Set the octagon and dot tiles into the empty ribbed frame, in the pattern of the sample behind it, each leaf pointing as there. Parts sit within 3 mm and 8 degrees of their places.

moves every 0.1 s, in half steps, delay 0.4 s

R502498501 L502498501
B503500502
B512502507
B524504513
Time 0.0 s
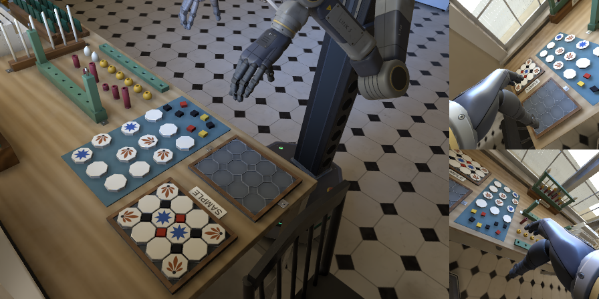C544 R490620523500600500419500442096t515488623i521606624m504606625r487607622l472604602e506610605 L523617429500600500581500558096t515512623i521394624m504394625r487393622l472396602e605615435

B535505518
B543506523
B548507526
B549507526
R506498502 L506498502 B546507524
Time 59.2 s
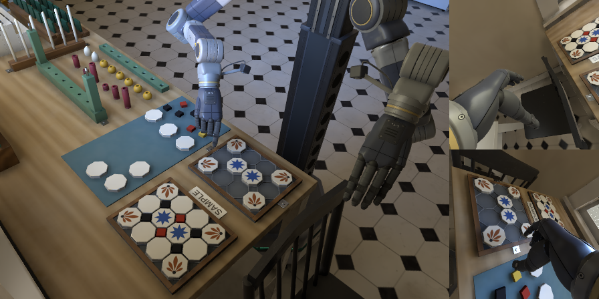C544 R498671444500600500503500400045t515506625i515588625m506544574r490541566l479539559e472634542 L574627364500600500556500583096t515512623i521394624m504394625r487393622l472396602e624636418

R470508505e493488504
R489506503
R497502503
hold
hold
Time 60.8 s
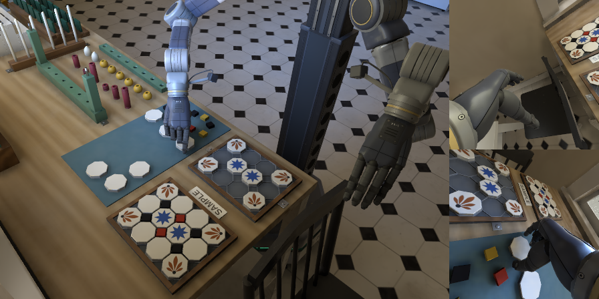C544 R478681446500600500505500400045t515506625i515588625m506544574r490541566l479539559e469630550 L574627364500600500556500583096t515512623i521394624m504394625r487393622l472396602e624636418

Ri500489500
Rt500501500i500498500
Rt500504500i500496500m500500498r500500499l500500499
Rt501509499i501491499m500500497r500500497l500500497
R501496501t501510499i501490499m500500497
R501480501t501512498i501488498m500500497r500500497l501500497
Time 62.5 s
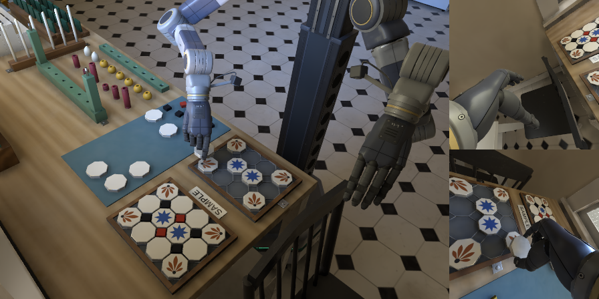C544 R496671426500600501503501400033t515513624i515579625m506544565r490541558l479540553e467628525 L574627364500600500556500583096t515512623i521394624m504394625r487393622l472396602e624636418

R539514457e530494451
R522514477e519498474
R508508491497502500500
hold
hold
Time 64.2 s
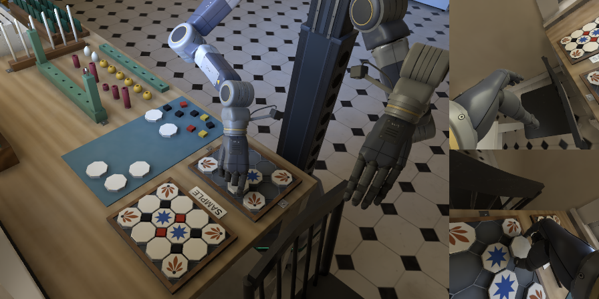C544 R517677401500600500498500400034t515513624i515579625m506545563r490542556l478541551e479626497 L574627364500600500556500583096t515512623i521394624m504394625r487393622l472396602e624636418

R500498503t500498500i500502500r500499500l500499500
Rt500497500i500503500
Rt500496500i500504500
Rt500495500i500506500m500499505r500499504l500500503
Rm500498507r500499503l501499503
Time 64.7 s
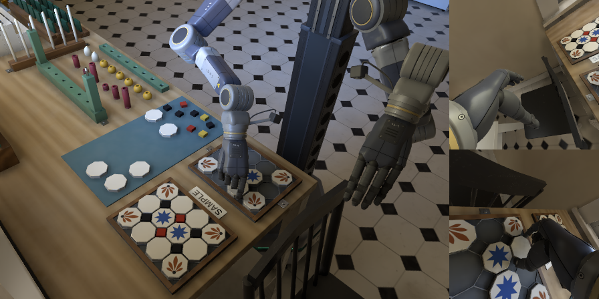C544 R517680401500600500498500400035t515512624i515580626m506545563r490542556l478541551e480627497 L574627364500600500556500583096t515512623i521394624m504394625r487393622l472396602e624636418

Rm500499507r500499507l501499506
Rm500500506
R500496503r500500504l501499504
R499480501r500500502l500500502
R490464504m500500501r500500502
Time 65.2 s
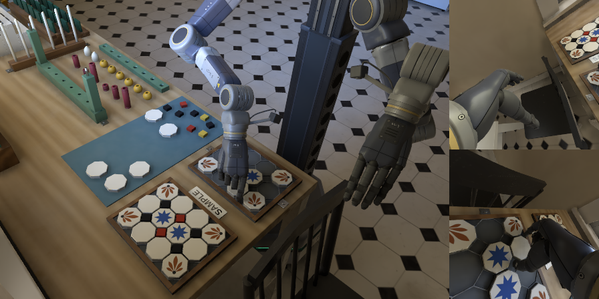C544 R517679401500600500498500400043t515507624i515586626m506543568r490541559l478540554e480627497 L574627364500600500556500583096t515512623i521394624m504394625r487393622l472396602e624636418

R459460514501498501500l500500501
R425464520e461482529
R406478526500498500500e457486542
R396492528e463492547
R396496528500498500500e468494547
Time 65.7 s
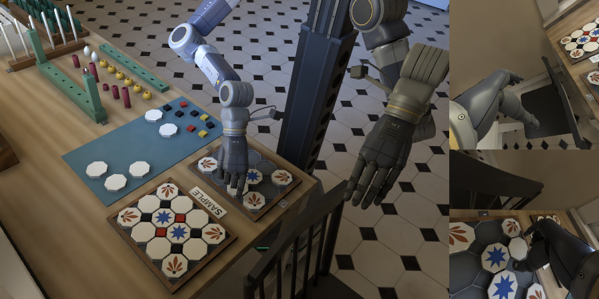C544 R516676401500600500498500400045t515506624i515587626m506543574r490540565l478539559e479626497 L574627364500600500556500583096t515512623i521394624m504394625r487393622l472396602e624636418

R394498526500496500500e473492543
R394500526e477490539
R394498526500498500500e479488533
R396498528500498500500e482488527
R397500529500498500500e486490523
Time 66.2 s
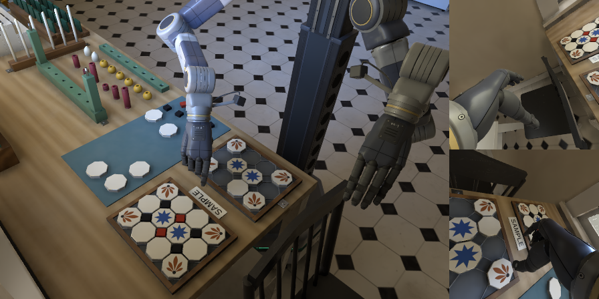C544 R491671407500600500500500400045t515506624i515587626m506543574r490540566l478539560e469623509 L574627364500600500556500583096t515512623i521394624m504394625r487393622l472396602e624636418

R406504526500498500500e489492514
R418508521e493492507
R444510515
R466508509
R486504506
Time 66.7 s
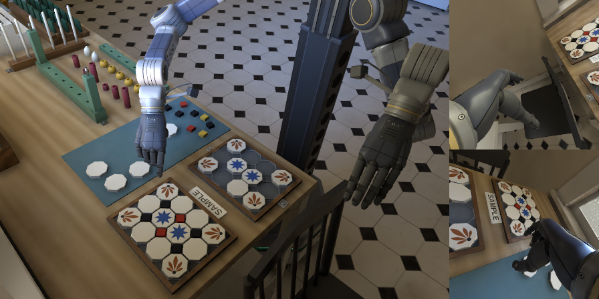C544 R465671414500600500502500400045t515506624i515587626m506543574r490540566l478539560e463620518 L574627364500600500556500583096t515512623i521394624m504394625r487393622l472396602e624636418

R497500503
hold
hold
hold
hold
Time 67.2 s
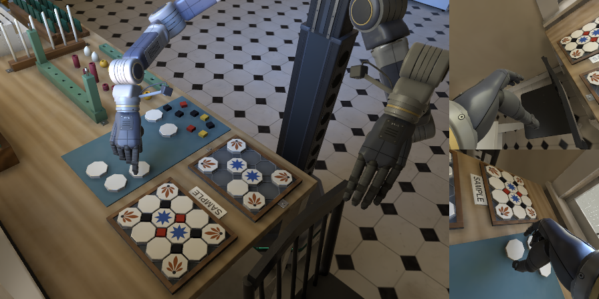C544 R448673418500600500503500400045t515506624i515587626m506543574r490540566l478539560e462619519 L574627364500600500556500583096t515512623i521394624m504394625r487393622l472396602e624636418

R501512501
R501524501499502501500
R501530501
R500526503500502500500
R500520503
R501514501
R501506501
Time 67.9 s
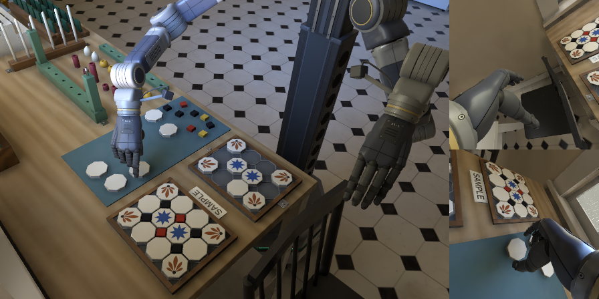C544 R448677417500600500502500400045t515506624i515587626m506543574r490540566l478539560e463621519 L574627364500600500556500583096t515512623i521394624m504394625r487393622l472396602e624636418

hold
hold
Rt500508500i500492500
Rt500502500i500498500
Rt500507500i500494500m500500499r500500499l501500499
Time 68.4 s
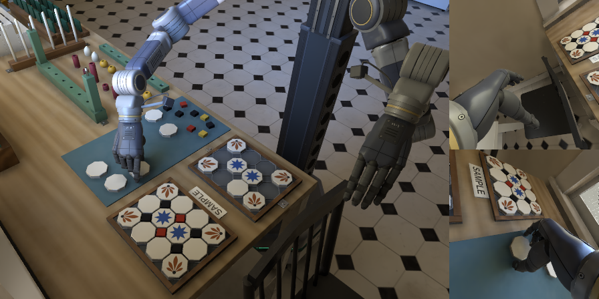C544 R448681417500600500502500400045t515506624i515587626m506543574r490540566l478539560e465623518 L574627364500600500556500583096t515512623i521394624m504394625r487393622l472396602e624636418

Ri500496500m500500501r500500501l501500500
hold
Rt500499500i500499500r500500501
Rt500503500i500495500m500500499r500500499
Rt501508499i501491499m500500497r500500497l500500498
Rt501512499i501489499
Rm500500497r500500497l501500497
R503488503t501513499i501488499m500500497r500500497
R503470503i501488498m500500497r500500497l501501497
R521456501m500500497r500500497
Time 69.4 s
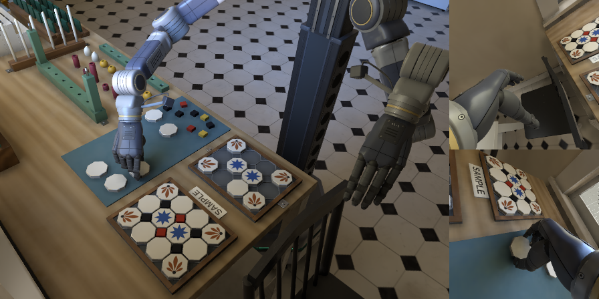C544 R448681417500600500502500400034t515512624i515579626m506543573r490540565l479539559e465623518 L574627364500600500556500583096t515512623i521394624m504394625r487393622l472396602e624636418

R556452496m500500497r500500497l500500498e490488507
R586462494m500500497r500501497l500500498e496496504
R602478492500502500500e506506497
R609492491m500500497r500501498l500501498e511512488
R612498491e515514481
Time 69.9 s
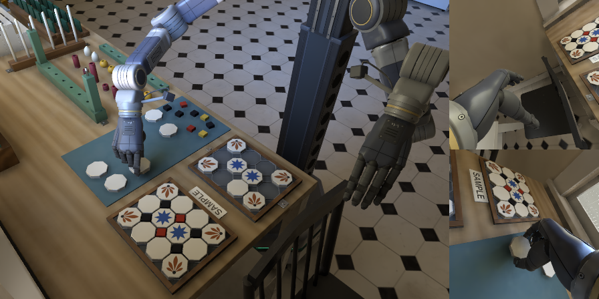C544 R450676417500600500502500400033t515513624i515579625m506543569r490540561l479540555e464622519 L574627364500600500556500583096t515512623i521394624m504394625r487393622l472396602e624636418

R612500491e519516477
R612500491m500501499r499501499l500501499e522514468
R605504492499502499500e523514467
R592510494
R572514497t500513499m500501499r500502499
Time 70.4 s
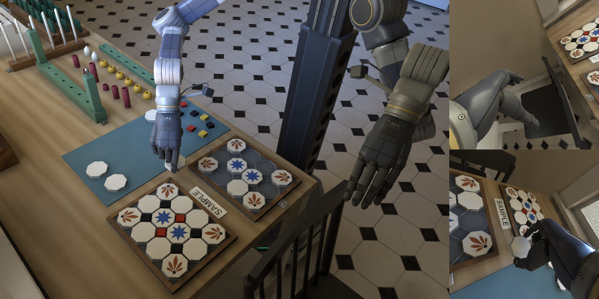C544 R477671415499600500501500400033t515513624i515579625m507543564r490541557l479541552e465623518 L574627364500600500556500583096t515512623i521394624m504394625r487393622l472396602e624636418

R547516498
R524512501
R509504503
hold
hold
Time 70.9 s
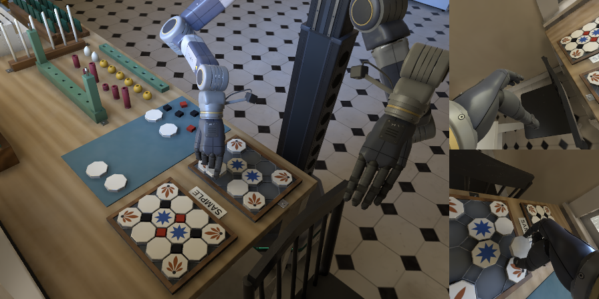C544 R502673412500600499500499400034t515513624i515579625m506544563r490542556l478542551e472628510 L574627364500600500556500583096t515512623i521394624m504394625r487393622l472396602e624636418

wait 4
R500504503501502501500
R500512503
R501516501
R501516501
R500512503
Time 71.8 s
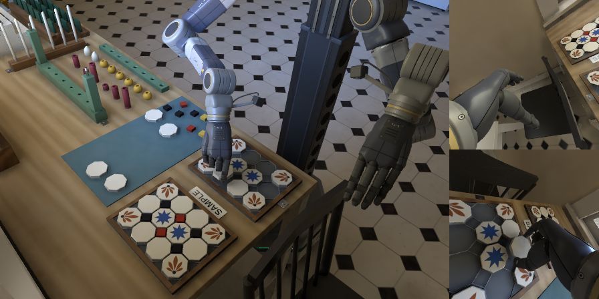C544 R507675412500600499500499400034t515513625i515579625m506545562r490543556l478542551e473629509 L574627364500600500556500583096t515512623i521394624m504394625r487393622l472396602e624636418

R500508503t501510499i501491499
Rt500503500i500497500
R500500503t500499500i500501500
Rt500498500i500502500
Rt500497500i500503500
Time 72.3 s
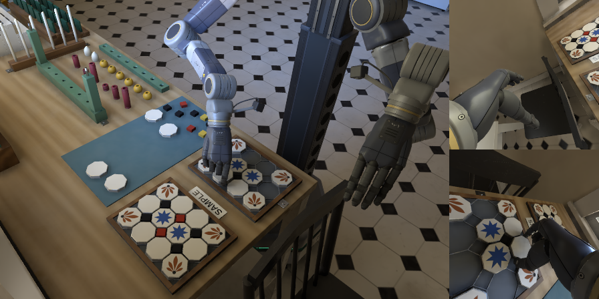C544 R507679412500600500499500400034t515513625i515579625m506545562r490543556l478542551e474630509 L574627364500600500556500583096t515512623i521394624m504394625r487393622l472396602e624636418

Rt500496500i500504500
Rt500495500i500506500m500499505r500498504l500500503
Rm500498507l500499503
Rm500499508r500498507l501498506
Rm500500506r500500504l500499503
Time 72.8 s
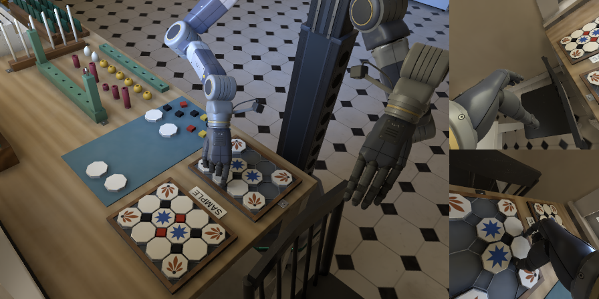C544 R507679412499600500499500400037t515511625i515581625m506545562r490543556l478542551e475630510 L574627364500600500556500583096t515512623i521394624m504394625r487393622l472396602e624636418

R500496503m500500505r500500504l500500503
R500482503l500500502
R496468507r500500502
R477462530500502500500r500500502e478488523
R454464553l501500501
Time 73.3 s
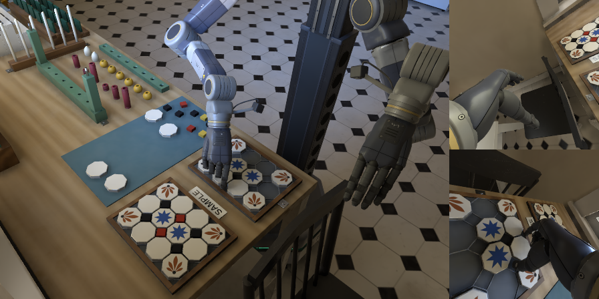C544 R507679412499600500499500400045t515506625i515587625m506544571r490541562l478540556e475630510 L574627364500600500556500583096t515512623i521394624m504394625r487393622l472396602e624636418

R442476569501504499500r500499501
R435488576
R432496579500504500500l500499501e488504591
R434498578500504500500e491500591
R435500579500504500500e498498589
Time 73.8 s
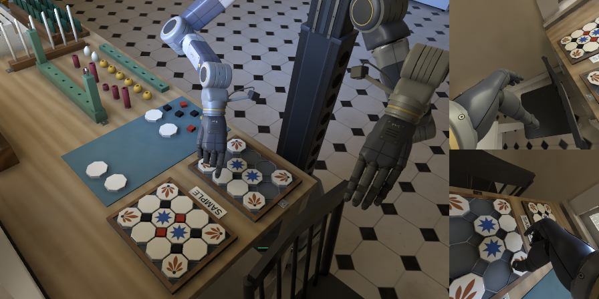C544 R502672417499600500498500400045t515505625i515587625m506543574r490541566l478540558e470629515 L574627364500600500556500583096t515512623i521394624m504394625r487393622l472396602e624636418

R432500579500504500500
R431500578500504500500
R434502575503504500500
R442506569
R450508558500502500500e508486555
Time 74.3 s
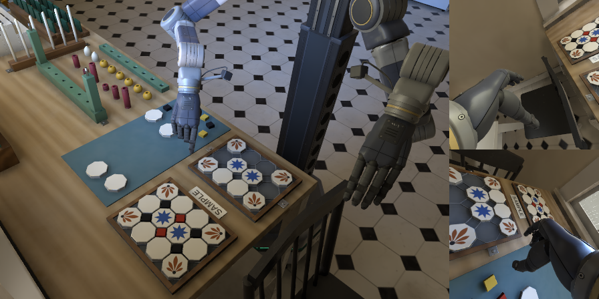C544 R484671438500600500494500400045t515505625i515587625m506543574r490540566l479539560e468630541 L574627364500600500556500583096t515512623i521394624m504394625r487393622l472396602e624636418

R464508540500502500500
R479508524
R492504511
hold
R500500503
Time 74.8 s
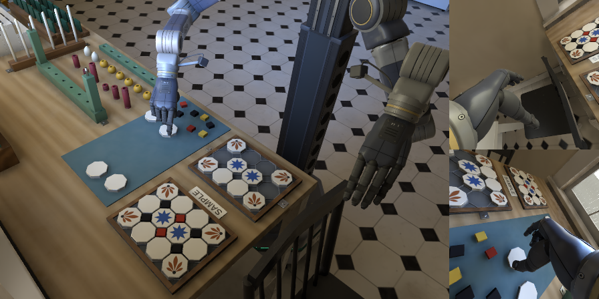C544 R468672456500600500491500400045t515505625i515587625m506543574r490540566l479539560e472628561 L574627364500600500556500583096t515512623i521394624m504394625r487393622l472396602e624636418

hold
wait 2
R501512501
R501524501
R501530501
R501528501
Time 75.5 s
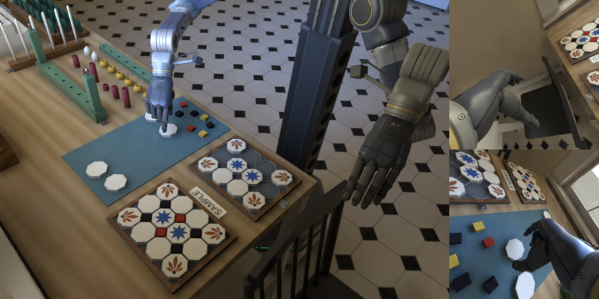C544 R464673461500600500490500400045t515505625i515587625m506543574r490540566l479539560e472627564 L574627364500600500556500583096t515512623i521394624m504394625r487393622l472396602e624636418

R500520503
R501514501
hold
hold
Rt500503500i500495500
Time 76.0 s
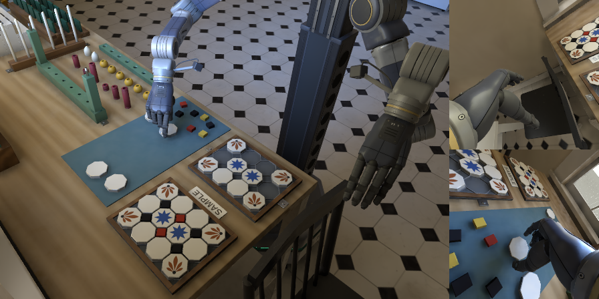C544 R464679461500600501490501400045t515505625i515587625m506543574r490540566l479539560e474629564 L574627364500600500556500583096t515512623i521394624m504394625r487393622l472396602e624636418

Rt500511500i500489500
Ri500494500
Rt500508500i500495500
Rt500499500
Rt501503499i501492499m500500499r500500498l500501498
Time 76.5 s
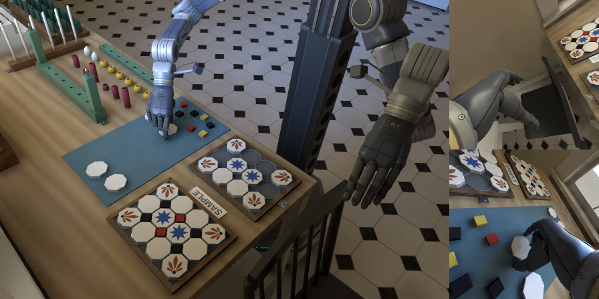C544 R464681461500600500490500400044t515506625i515586625m506543574r490540566l479539560e475630564 L574627364500600500556500583096t515512623i521394624m504394625r487393622l472396602e624636418

Rt501508499i501488499m500500497r500500497l501500497
Rt501511499r500500497l501500497
R501496501t500513499i500488499m500500497r500500497l501501497
R501480501m500500497r500500497l501500497
R507464496m500500497r500500497l500500498
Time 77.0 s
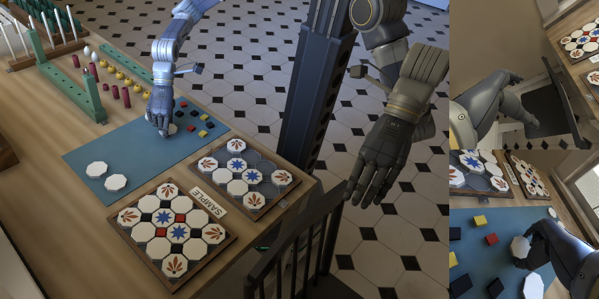C544 R464681461500600500490500400035t515511625i515579625m506543574r490540566l479539559e475630564 L574627364500600500556500583096t515512623i521394624m504394625r487393622l472396602e624636418

R531454477499498501500i502488498m500500497r500500497l500500498
R557454458e479498458
R575470442500498500500t501513499m500500497r500501497l500501498e482506438
R583486433e490516424
R588496432500496500500m500500497l500501498e497520417
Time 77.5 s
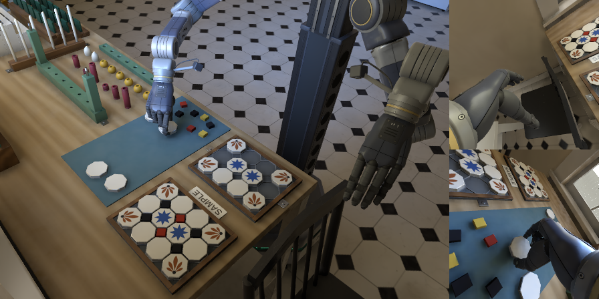C544 R464677460500600500490500400034t515512624i514578625m506543569r490540561l479539555e474629563 L574627364500600500556500583096t515512623i521394624m504394625r487393622l472396602e624636418

R586498433m500501498r499501499e500516414
R588500435499498499500e504512412
R588500435499498499500
R586498433500496500500m500501499r500502499l500501500
R586498433499496501500
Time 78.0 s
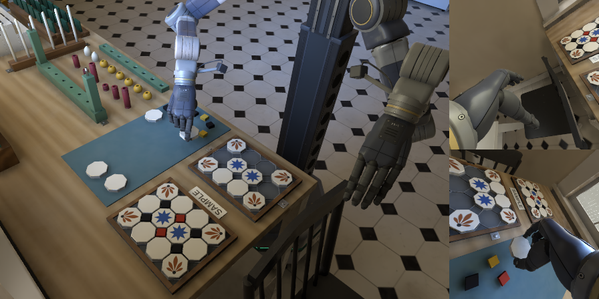C544 R484671444500600500493500400034t515512624i516578625m507544565r491541557l479541552e470632546 L574627364500600500556500583096t515512623i521394624m504394625r487393622l472396602e624636418

R586498433497496500500e522490405
R588498435e525484405
R586498433e533482405
R585500435500496500500e542480410
R578506442e545480424
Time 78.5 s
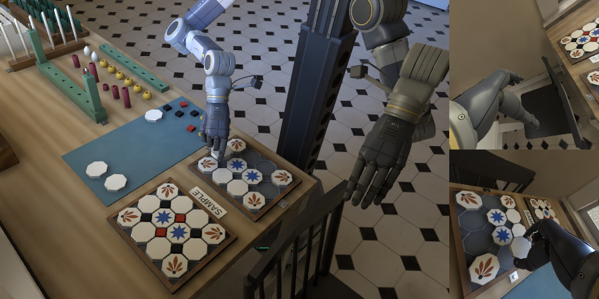C544 R505671427500600501495501400035t515512624i516578625m506545563r490542556l478542551e474634520 L574627364500600500556500583096t515512623i521394624m504394625r487393622l472396602e624636418

R567512451497498500500e544484440
R546516467e532492461
R526514481
R510506493
hold
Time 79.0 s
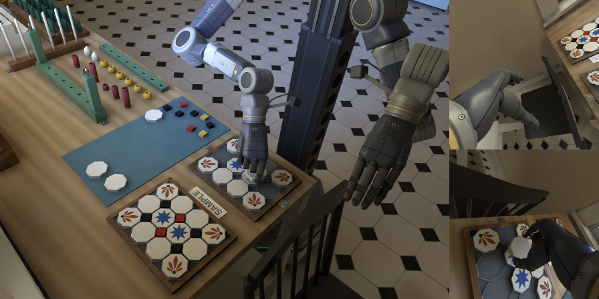C544 R529671408500600501498501400035t515512624i516578625m506545563r490543556l478542551e484628495 L574627364500600500556500583096t515512623i521394624m504394625r487393622l472396602e624636418

hold
hold
R500500503
hold
hold
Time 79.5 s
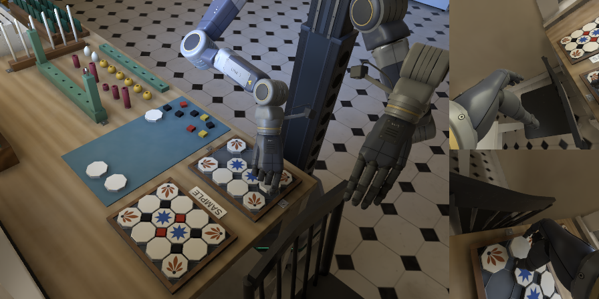C544 R538675401500600500499500400035t515512624i516578625m506545563r490543556l478542551e489627489 L574627364500600500556500583096t515512623i521394624m504394625r487393622l472396602e624636418

hold
R500504503
R499512501
R501516501500498500500
R500516503
R500512503
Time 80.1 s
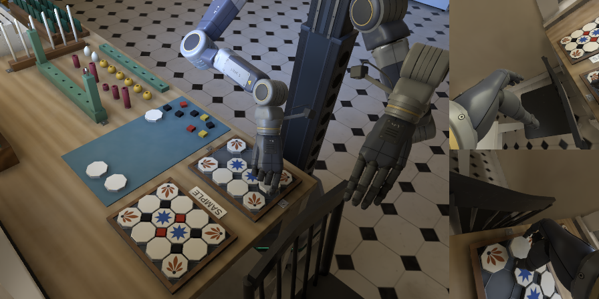C544 R538675401500600500499500400035t515512624i516578625m506545563r490543556l478542551e489627489 L574627364500600500556500583096t515512623i521394624m504394625r487393622l472396602e624636418

R500508503t501510499i500491499
Rt500503500i500497500
Rt500499500i500501500
Rt500498500i501502500
Rt500497500i500503500
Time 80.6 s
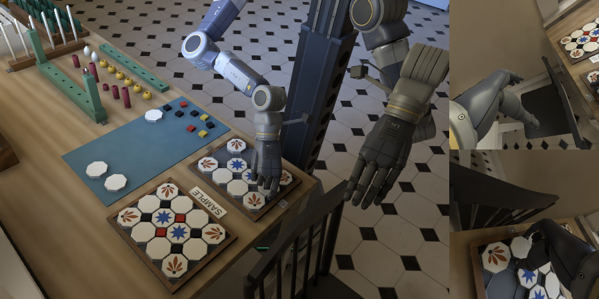C544 R538679401500600500499500400035t515512624i516578625m506545563r490543556l478542551e490629490 L574627364500600500556500583096t515512623i521394624m504394625r487393622l472396602e624636418

Rt500496500i500504500
Rt500495500i500507500m500499505r500498504l501498502
Rt500497500m500498507r500499504l500499503
Ri499506500m500498507r500498507l501498505
Rm500500506
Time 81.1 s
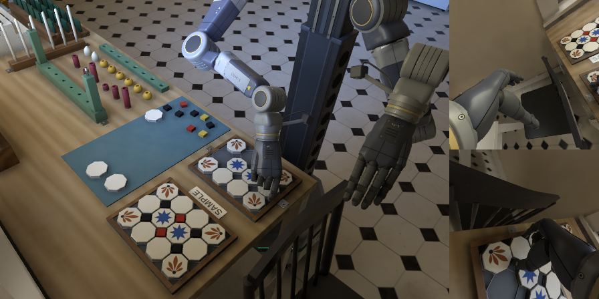C544 R538679401500600500499500400039t515509624i516581625m506545563r490543556l478542551e490629490 L574627364500600500556500583096t515512623i521394624m504394625r487393622l472396602e624636418

R499496501m500500505r500500503l500500502
R499482501t500501500i500499500r500500502l500500502
R492466503i500499500r500500502
R460460504l500500502
R428464506500502500500r500500502
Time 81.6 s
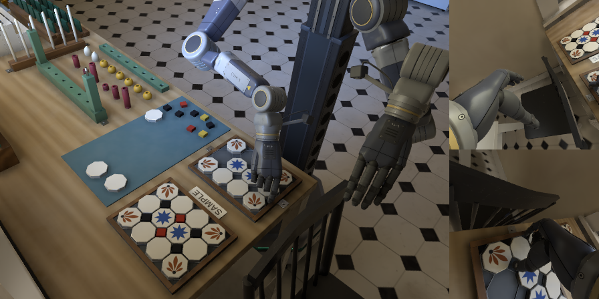C544 R538679401500600500499500400046t515505624i515588625m506543572r490540563l479539556e490629490 L574627364500600500556500583096t515512623i521394624m504394625r487393622l472396602e624636418

R407476508l500500501e455490532
R398490508e455490535
R394496506500502500500e460492536
R394498506l501499501e467494535
R395498505500502500500e470492532
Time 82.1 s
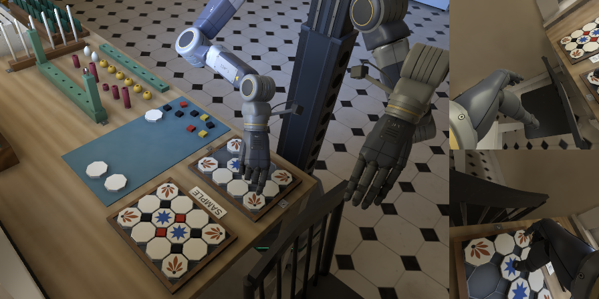C544 R527671401500600500499500400045t515506624i515588625m506543574r490540566l478540559e485627492 L574627364500600500556500583096t515512623i521394624m504394625r487393622l472396602e624636418

R395500508500502500500e472490529
R395500508500502500500e475490526
R394498506e478488520
R394498506500502500500e480486515
R397498506e483484509
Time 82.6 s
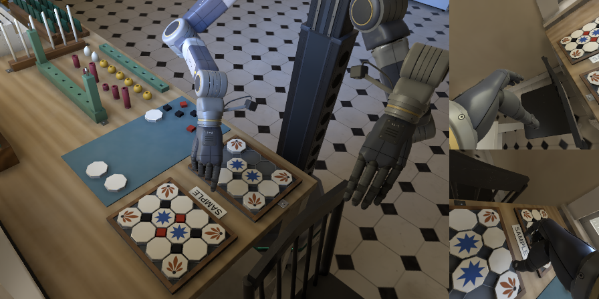C544 R498671402500600500497500400045t515506624i515588625m506543574r490540566l479539560e474625502 L574627364500600500556500583096t515512623i521394624m504394625r487393622l472396602e624636418

R397498506499502501500e485482505
R395498508499504501500
R394498506
R397500506
R408504506
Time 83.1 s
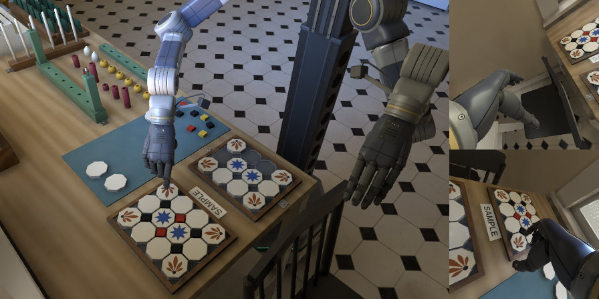C544 R469671403500600500496500400045t515506624i515588625m506543574r490540566l479539560e468621507 L574627364500600500556500583096t515512623i521394624m504394625r487393622l472396602e624636418

R422508506
R446510504
R468508505499502501500
R487504505
R497500503
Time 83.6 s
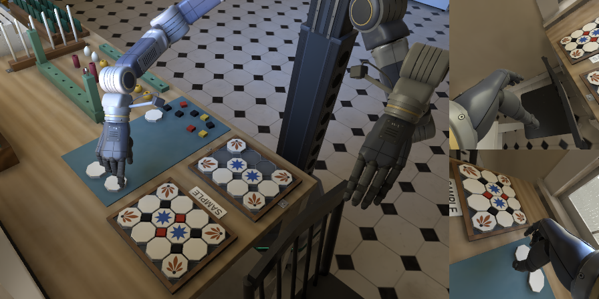C544 R441672405500600500494500400045t515506624i515588625m506543574r490540566l479539560e466616505 L574627364500600500556500583096t515512623i521394624m504394625r487393622l472396602e624636418

hold
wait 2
R500510503
R499524501
R499528501501500499500
R500526503
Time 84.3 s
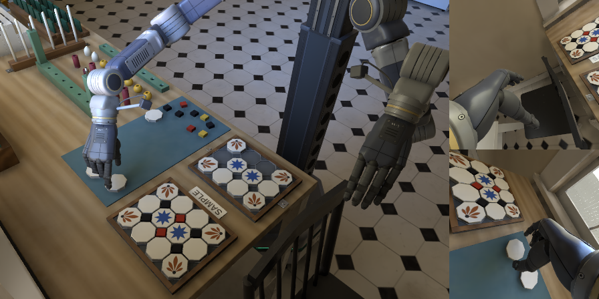C544 R435673405500600500493500400045t515506624i515588625m506543574r490540566l479539560e467614501 L574627364500600500556500583096t515512623i521394624m504394625r487393622l472396602e624636418

R503520503
R502514504
hold
hold
Rt500503500i500496500
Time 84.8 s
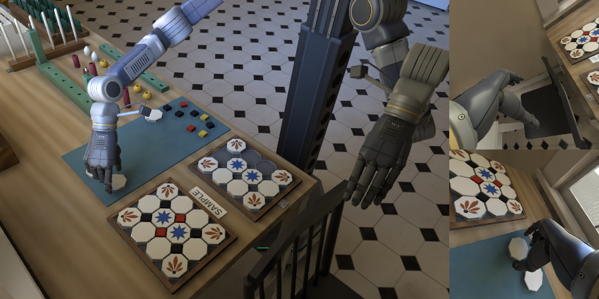C544 R434679404501600500493501400045t515506624i515588625m506543574r490540566l479539560e469615498 L574627364500600500556500583096t515512623i521394624m504394625r487393622l472396602e624636418

Rt500511500i500489500
Rt500501500i500499500
Rt501505500i501495500m500500499r500500498l500501499
Rt501509499i501492499m500500497r500500497l500500497
Rt501513499i501488499r500500497l501500497
Rm500500497r500500497l501500497
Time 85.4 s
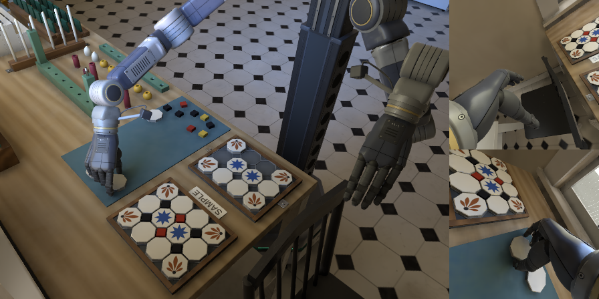C544 R434681405501600500493500400039t515509624i515583625m506543574r490540566l479539560e470615497 L574627364500600500556500583096t515512623i521394624m504394625r487393622l472396602e624636418

Rt500512499i501488499m500500497r500500497l501501497
Rm500500497r500500497
R503482503m500500497r500500497l500500498
R507464504m500500497r500500497l500500498
R529452514e477502542
